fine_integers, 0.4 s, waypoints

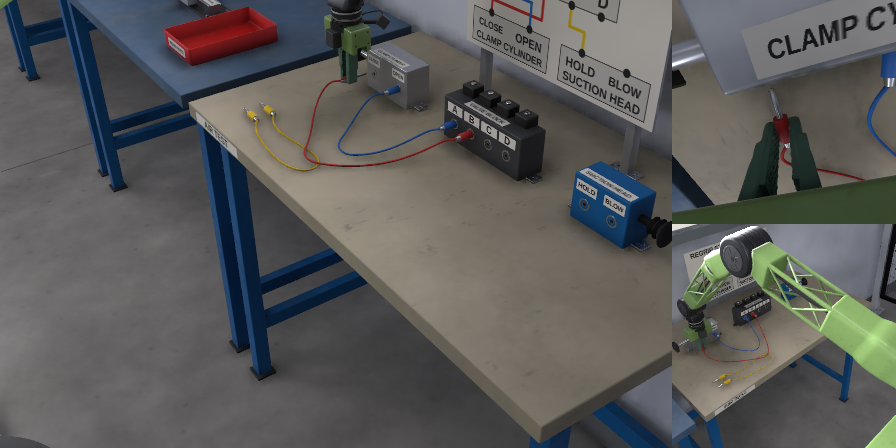R 1041 151 32, -1 0 -100, 1 -100 0, 13. Base. Camera 179 -1289 853, 40 71 -58, 85 -52 -5
104102,15125,3182,-31413,-124,136,1349,0,0,0

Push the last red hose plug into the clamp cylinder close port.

104692,13887,3222,-31412,-129,136,47,-1,-1,0
